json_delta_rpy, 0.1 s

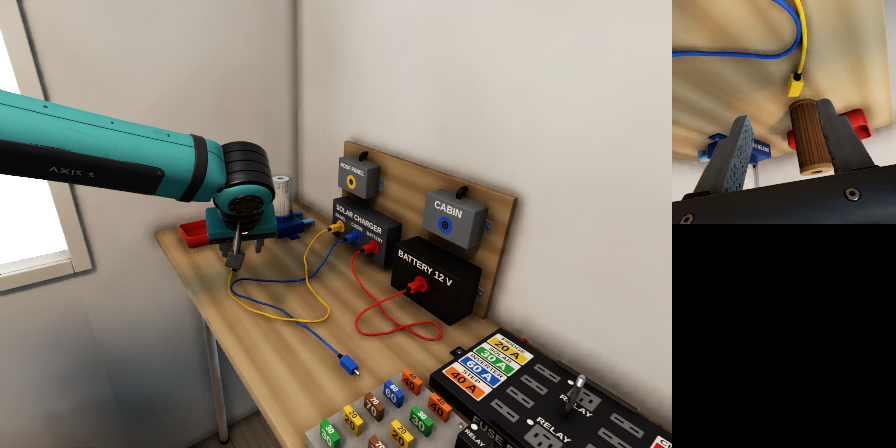R 452 262 81, -3 58 -81, -100 -4 0, 51. Camera 441 -390 436, 26 86 -43, 96 -27 3

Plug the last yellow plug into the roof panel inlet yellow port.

{"arm": {"position": {"x": -3.6, "y": 7.7, "z": -5.6}, "rotation": {"roll": 0.0, "pitch": 0.1, "yaw": -3.5}, "grip": 0.38}}
